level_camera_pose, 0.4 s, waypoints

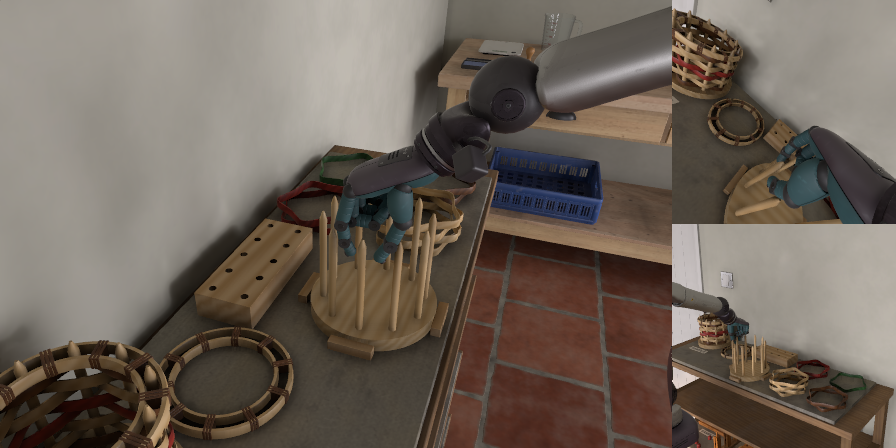R 42 365 550, -10 99 2, -97 -10 21, 6, tips 22 30 124, 21 66 126, 6 35 74, -9 33 67, -20 34 60. Base. Camera 525, 1 52 86, 100 -1 0
R511591388490599502403490521006t500500500i500500500m500500500r500500500l500500500 B500500500

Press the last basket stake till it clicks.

R511591388490599502403490521012t500494501l501500500
